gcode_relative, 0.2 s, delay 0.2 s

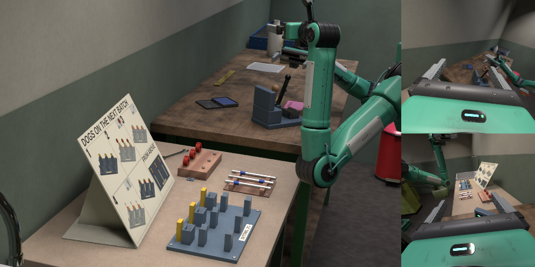R 591 -9 296, -19 98 -7, 98 19 7, 110. L 410 413 502, 81 -59 -7, -58 -81 3, 106. Base. Camera -426 2154 812, 51 -79 -33, -83 -56 6

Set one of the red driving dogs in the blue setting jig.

T2 G91 G1 X31.2 Y17.8 Z-26.3 A0.8 B3.8 C4.4 S60.2
